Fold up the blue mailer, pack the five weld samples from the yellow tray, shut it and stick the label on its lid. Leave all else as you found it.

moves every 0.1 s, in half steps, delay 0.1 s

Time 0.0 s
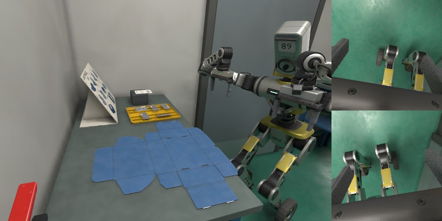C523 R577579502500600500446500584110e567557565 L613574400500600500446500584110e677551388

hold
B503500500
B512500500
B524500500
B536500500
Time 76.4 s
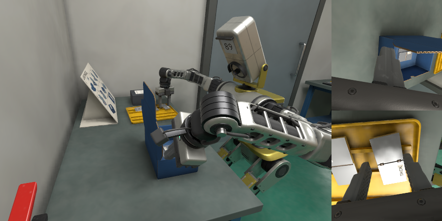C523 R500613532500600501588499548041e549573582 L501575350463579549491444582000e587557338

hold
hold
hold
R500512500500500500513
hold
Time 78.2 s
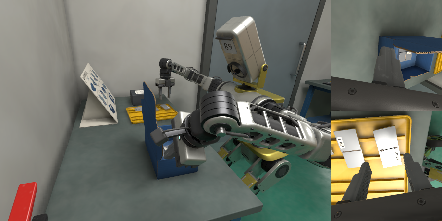C523 R500599532500600500588500548050e546571581 L501575350463579549491444582000e587557338

R501574504
R500548502
R500524500
hold
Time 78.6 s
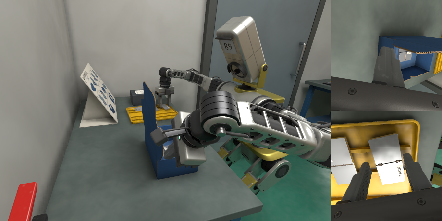C523 R500614532500600500588500548050e549574583 L501575350463579549491444582000e587557338

hold
R500500500500500500486
hold
hold
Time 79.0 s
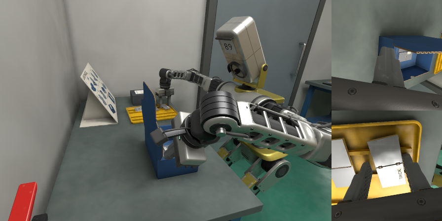C523 R500615532500600500588500548039e549574583 L501575350463579549491444582000e587557338

hold
hold
R500500500500500500496
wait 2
R499450492
R497406478
R493412442500502500500
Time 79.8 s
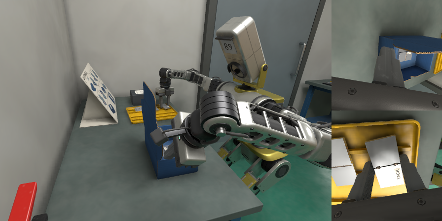C523 R500611532500600500588500548040e548573582 L501575350463579549491444582000e587557338

R488446407500506500500
R486468387502506500500e412458441
R485478383500506500500e417456432
R485480381498508500500e422460423
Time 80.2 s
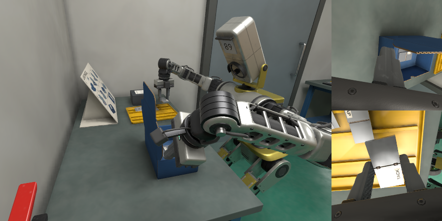C523 R498597514500600501589500545040e532566572 L501575350463579549491444582000e587557338

R485482381498508500500e427464415
R485482381498508500500e434466406
R487482381498508500500e443468402
R487482381498508500500
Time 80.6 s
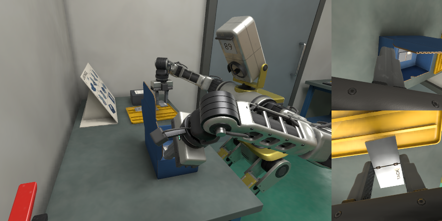C523 R495593488500600501592499540040e516557554 L501575350463579549491444582000e587557338

R489484382500508502500
R499488381500506502500
R509494380498506500500
R517500381498508500500
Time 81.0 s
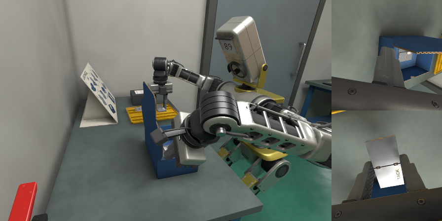C523 R494590465500600501594499535040e507552530 L501575350463579549491444582000e587557338

R521502382498508502500e499484393
R523502382498506502500e506488390
R523502382498504500500e514492387
R523508382
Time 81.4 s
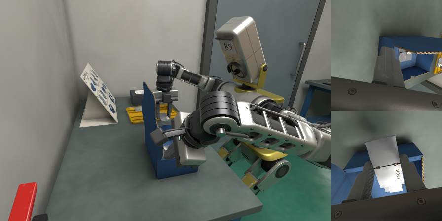C523 R499590436500600501596500529040e507549506 L501575350463579549491444582000e587557338

R522522390
R516558419
R508588455
R502588482
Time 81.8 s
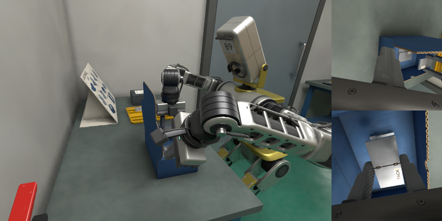C523 R504596413500600501596500528040e512551484 L501575350463579549491444582000e587557338

R499568496
R498548500
R498534502
R498518502
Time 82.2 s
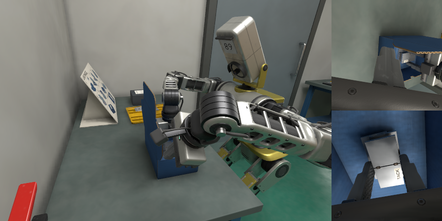C523 R505612411500600500596500528040e510559483 L501575350463579549491444582000e587557338

R500504500500502500500
hold
hold
R500502500500500500512
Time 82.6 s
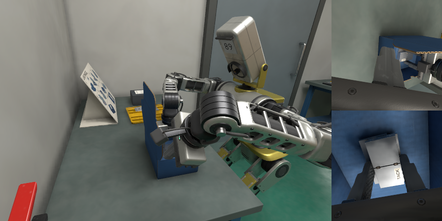C523 R505614411500600500596500528040e510560483 L501575350463579549491444582000e587557338

hold
R500492500
R498450500
R499404504
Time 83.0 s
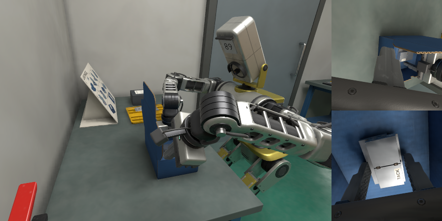C523 R504613411500600500596500527052e510560483 L501575350463579549491444582000e587557338

R497392525
R490408550
R482444581500498500500
R477476606
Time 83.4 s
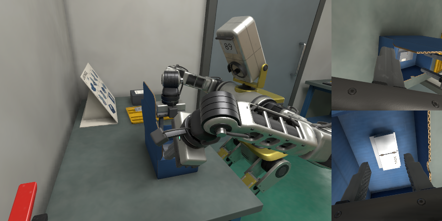C523 R503593416500600500596500528052e511550487 L501575350463579549491444582000e587557338

R474494616502496498500
R475498618502496498500e488502612
R475500618502496500500
R475500618500496500500
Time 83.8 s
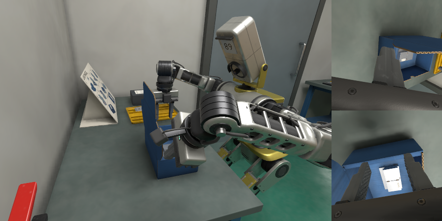C523 R498589440500600500595500530052e506549511 L501575350463579549491444582000e587557338

R475502618500496500500
R477506618502496500500
R479512618502494500500
R481516617
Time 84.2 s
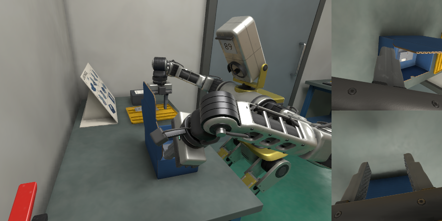C523 R492590466499600499594501533052e508553534 L501575350463579549491444582000e587557338

R483518617502496498500e542524593
R483518617502494500500
R482518615
R482520615500496500500
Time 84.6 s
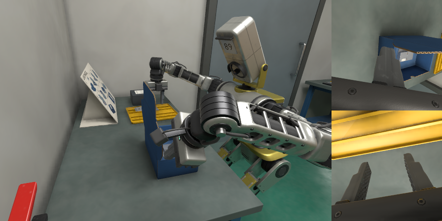C523 R488593492500600500593500537052e517559555 L501575350463579549491444582000e587557338

R483518617500496500500
R484518613502496500500
R485516593
R490510566
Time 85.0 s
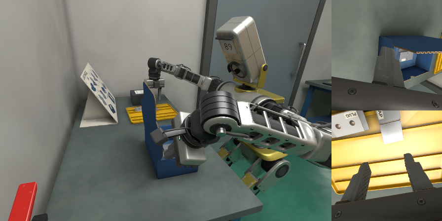C523 R484598517500600500592501540052e528565569 L501575350463579549491444582000e587557338

R494504535
hold
hold
hold
